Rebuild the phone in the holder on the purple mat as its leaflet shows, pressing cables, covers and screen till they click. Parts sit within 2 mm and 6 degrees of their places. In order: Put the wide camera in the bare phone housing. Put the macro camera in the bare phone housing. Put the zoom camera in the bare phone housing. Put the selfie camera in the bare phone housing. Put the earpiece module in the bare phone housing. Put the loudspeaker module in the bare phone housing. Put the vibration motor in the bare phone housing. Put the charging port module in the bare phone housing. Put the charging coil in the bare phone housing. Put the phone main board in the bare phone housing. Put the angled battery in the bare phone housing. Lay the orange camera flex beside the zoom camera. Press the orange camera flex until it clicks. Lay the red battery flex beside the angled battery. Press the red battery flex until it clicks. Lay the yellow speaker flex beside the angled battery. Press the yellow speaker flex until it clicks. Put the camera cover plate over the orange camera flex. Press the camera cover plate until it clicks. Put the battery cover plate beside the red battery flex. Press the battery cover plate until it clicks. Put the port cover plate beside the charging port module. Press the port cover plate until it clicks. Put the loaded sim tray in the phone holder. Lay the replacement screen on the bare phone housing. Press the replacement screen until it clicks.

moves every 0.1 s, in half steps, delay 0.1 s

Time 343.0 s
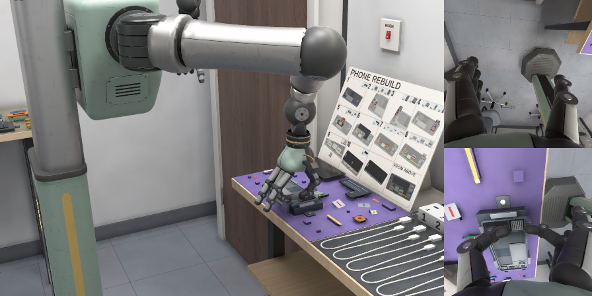C520 R542649569494600497408493461022t500479629i523591638m500518631r477591638e545545506 L476593699500600500539500408126t500576645i523426647m500426647r477426647e408511723

R499482499t500499500i500508494r500508493
R499486499i500506495
Ri500504496
Rr500507494
Ri500502499
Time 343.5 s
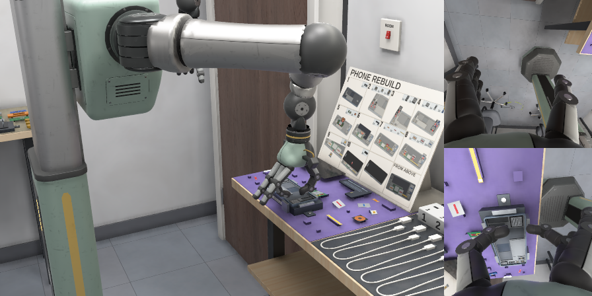C520 R542646569494600497408493461026t500477629i523601630m500521631r477597634e545544505 L476593699500600500539500408126t500576645i523426647m500426647r477426647e408511723

R499500501t500499500m500502500
R495496520496500499500t500496500m500504500r500502498
R490490543493498496500m500504500e522482573 Le501498499
R485490568489496495500e525466614
R483492585484496493500e519464649
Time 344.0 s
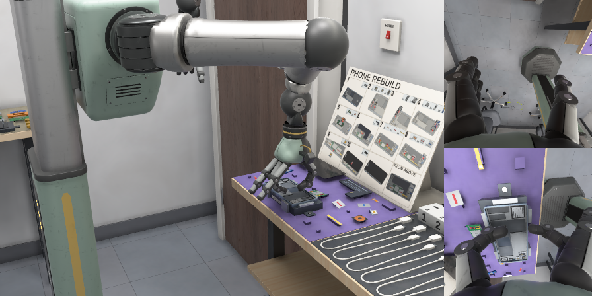C520 R541645576496600493409493460032t500474629i523603629m500524631r477602629e547542512 L476593698500600500539500408126t500576645i523426647m500426647r477426647e408511723

R482496595483496492500e506470663
R479498598483496489500e488474670
R479500598483494489500e471472668
R479500598483494489500e454482663
R477502597484494491500e440490652
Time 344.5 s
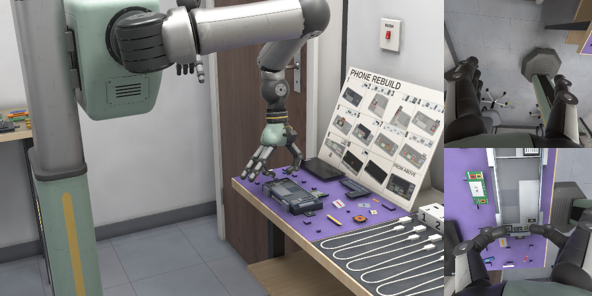C520 R536645602505597477410494457034t500473629i523603629m500525631r477603629e547533555 L476593699500600500539500408126t500576645i523426647m500426647r477426647e408511723

R480504591484496491500e427498642
R483506583486496492500e426510620
R484508573488496492500
R486510561490496493500
R489510553491496495500
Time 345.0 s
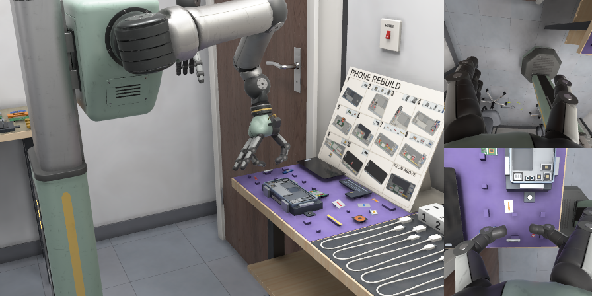C520 R532647625513592464411494454034t500473629i523603629m500525631r477603629e528535590 L475593699500600500539500408126t500576645i523426647m500426647r477426647e408511723

R490512537494498495500
R492514526e474554525
R496510510499498499500e492550506
hold
hold
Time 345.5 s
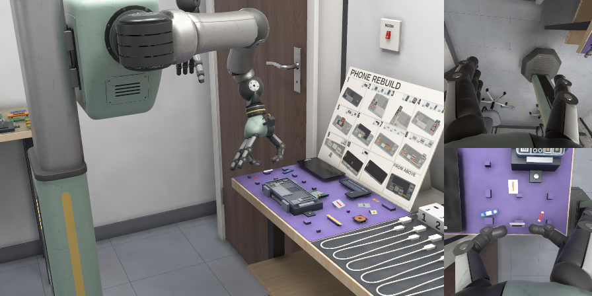C520 R530650633516590460412495453034t500473629i523603629m500525631r477603629e518545601 L476593699500600500539500408126t500576645i523426647m500426647r477426647e409511723

hold
hold
hold
hold
R500498494
hold
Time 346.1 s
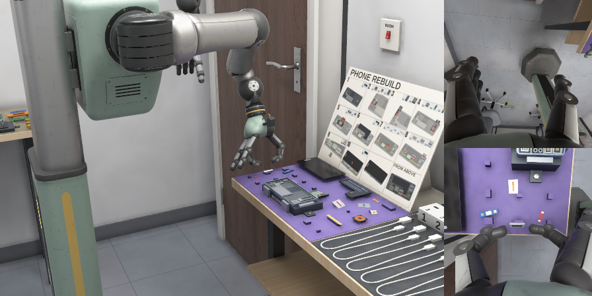C520 R530650633516590460412495453034t500473629i523603629m500525631r477603629e518545601 L476593699500600500539500408126t500576645i523426647m500426647r477426647e408511723

hold
hold
R500510497500502500500
R500522497
R499524499e492530500
